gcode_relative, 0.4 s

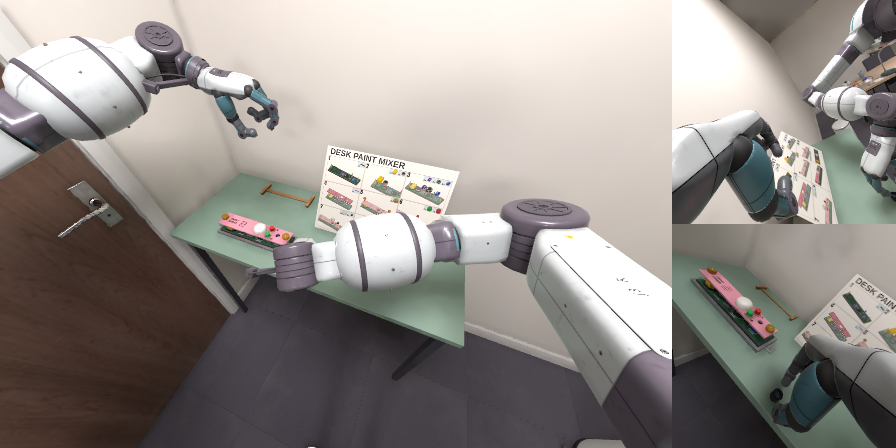R 521 157 54, 0 0 -100, 99 11 0, 18, tips 21 31 153, 23 84 155, 9 54 93. L 711 279 383, 1 -42 -91, -1 91 -42, 20, tips 24 -30 133, 25 -87 135, 9 -54 92. Base. Head 9 48. Camera 191 12 648, 66 11 -74, 16 -99 0

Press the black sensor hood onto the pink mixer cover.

T1 G91 G1 X4.2 Y-0.2 Z-3.1 A0.0 B0.0 C0.0 S17.5
T2 G91 G1 X0.0 Y0.0 Z0.0 A0.0 B0.0 C0.0 S20.6
